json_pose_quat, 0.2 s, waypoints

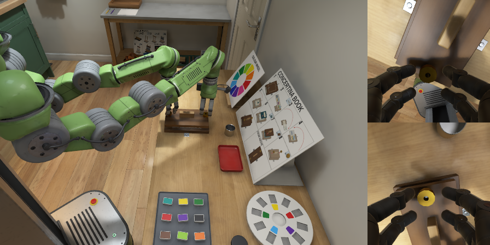R 703 -199 892, 0 0 -100, -79 -62 0, 36, tips 18 -26 146, 18 26 147, -18 26 146, -18 -26 147. L 575 -79 890, 0 1 -100, -30 -96 -1, 35, tips 18 26 146, 18 -26 146, -18 -26 146, -18 26 146. Base. Camera 92 -711 1539, 50 54 -68, 75 -66 3
{"right": {"position": [0.703, -0.199, 0.892], "rotation": [0.001, 0.899, -0.437, 0.001], "gripper": 0.036, "thumb": [0.018, -0.026, 0.146], "index": [0.018, 0.026, 0.147], "middle": [-0.018, 0.026, 0.146], "ring": [-0.018, -0.026, 0.147]}, "left": {"position": [0.575, -0.079, 0.890], "rotation": [0.003, -0.989, 0.150, -0.001], "gripper": 0.035, "thumb": [0.018, 0.026, 0.146], "index": [0.018, -0.026, 0.146], "middle": [-0.018, -0.026, 0.146], "ring": [-0.018, 0.026, 0.146]}, "base": [0.000, 0.000, 0.000]}

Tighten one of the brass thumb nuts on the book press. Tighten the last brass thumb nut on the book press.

{"right": {"position": [0.703, -0.198, 0.892]}, "left": {"gripper": 0.036, "ring": [-0.018, 0.026, 0.147]}}
